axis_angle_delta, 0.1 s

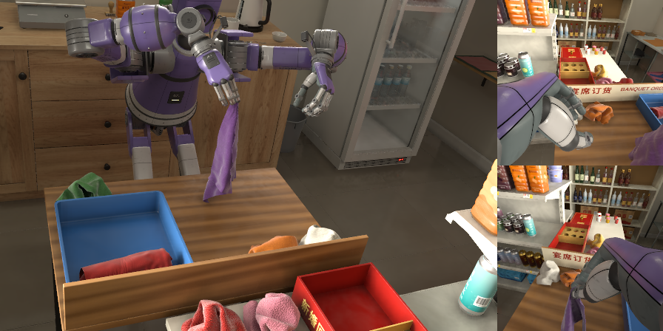R 550 -4 367, 5 51 -86, 100 -8 0, 0, tips 14 42 125, 20 51 126, 5 50 125, -12 47 122. L 550 210 336, 9 -59 -80, -99 -16 0, 30, tips 15 -24 124, 21 -69 125, 4 -69 125, -12 -70 122. Base. Camera 1686 -533 927, -75 40 -52, 38 91 16

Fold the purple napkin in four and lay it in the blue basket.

right position: 0.0 0.1 1.3; rotation: -0.96 0.05 0.27 5.6; thumb: 0.3 2.0 -0.8; index: -0.1 -1.3 -0.5; middle: 0.0 -0.4 -0.2; ring: 0.0 0.1 0.0
left position: 0.0 0.0 -3.0; rotation: -0.88 -0.09 -0.46 7.5; gripper: 3.0; thumb: 0.0 0.0 0.0; index: 0.0 0.0 0.0; middle: 0.0 0.0 0.0; ring: 0.0 0.0 0.0
base: 0.0 0.0 0.0
